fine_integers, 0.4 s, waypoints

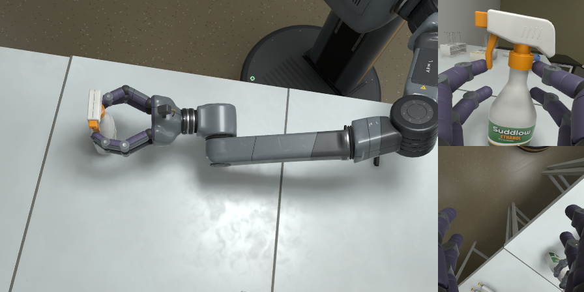R 566 -242 273, 0 0 -100, 0 100 0, 151, tips 22 -87 176, 22 87 176, -22 87 176, -22 -87 176. L 892 -26 138, 82 -58 2, -58 -81 8, 60, tips 22 38 176, 22 -41 176, -22 -38 176, -22 39 176. Camera 1040 433 1201, -28 -23 -93, -78 61 9
56558,-24214,27253,10,-31411,-3,15130,2211,-8740,17601,2211,8719,17607,-2211,8719,17607,-2211,-8719,17607,89227,-2617,13770,18419,-5064,18362,5974,2191,3788,17554,2211,-4107,17635,-2211,-3847,17606,-2211,3947,17581

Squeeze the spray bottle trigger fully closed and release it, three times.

56536,-24232,27257,8,-31413,-4,15130,2211,-8739,17601,2211,8718,17608,-2211,8718,17607,-2211,-8718,17607,89225,-2640,13744,18425,-5077,18360,4021,2190,2659,17340,2211,-2262,17225,-2211,-2144,17260,-2211,2359,17260
